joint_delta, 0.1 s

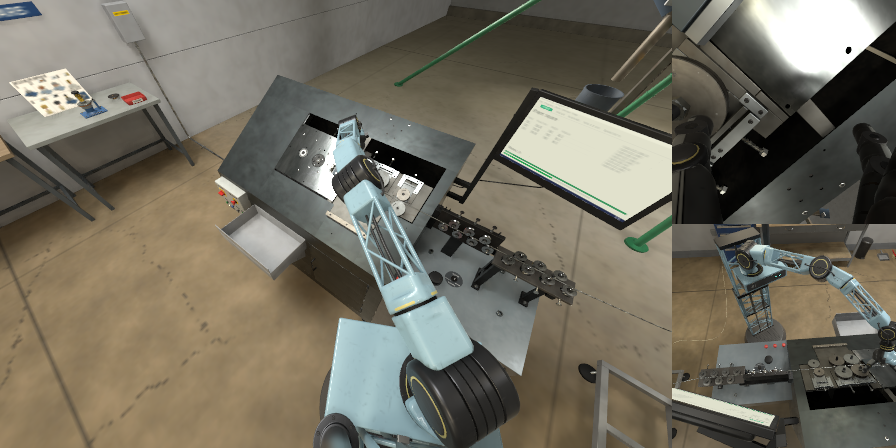R joints -32 79 -45 37 24 40 0, 1114 260 1201, 61 -18 -77, 77 37 52, 152, tips 0 -92 176, 30 125 157, 0 91 178, -30 124 157. Torso joints 796. Base. Camera 14 216 1939, 60 10 -80, 16 -99 0

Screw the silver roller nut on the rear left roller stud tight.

R490483502524498496495500t500505500i500500500m500495500r500499501 B500500500
